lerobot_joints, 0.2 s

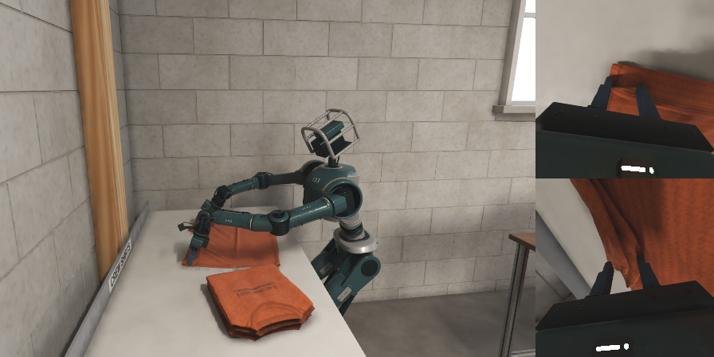R joints 78 31 -81 78 49 -70 151, 660 -184 835, 57 -8 -82, -81 13 -58, 41. L joints 77 21 -70 46 66 -73 14, 697 209 820, 35 -6 -94, -16 -99 0, 41. Torso joints 290. Base. Camera 587 1728 1527, -14 -96 -23, -99 14 0
{"right_j1.pos": 77.6, "right_j2.pos": 30.8, "right_j3.pos": -81.3, "right_j4.pos": 78.2, "right_j5.pos": 49.2, "right_j6.pos": -70.5, "right_j7.pos": 150.8, "right_grip.pos": 37, "left_j1.pos": 77.3, "left_j2.pos": 20.5, "left_j3.pos": -69.8, "left_j4.pos": 45.9, "left_j5.pos": 65.7, "left_j6.pos": -72.7, "left_j7.pos": 14.4, "left_grip.pos": 37, "t1.pos": 289.9, "forward.pos": 0.0, "left.pos": 0.0, "turn_left.pos": 0.0}

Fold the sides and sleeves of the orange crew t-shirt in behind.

{"right_j1.pos": 77.5, "right_j2.pos": 30.7, "right_j3.pos": -81.3, "right_j4.pos": 77.9, "right_j5.pos": 49.2, "right_j6.pos": -70.4, "right_j7.pos": 150.7, "right_grip.pos": 37, "left_j1.pos": 77.3, "left_j2.pos": 20.4, "left_j3.pos": -69.8, "left_j4.pos": 45.5, "left_j5.pos": 65.8, "left_j6.pos": -72.6, "left_j7.pos": 14.1, "left_grip.pos": 36, "t1.pos": 289.8, "forward.pos": 0.0, "left.pos": -0.1, "turn_left.pos": 0.0}
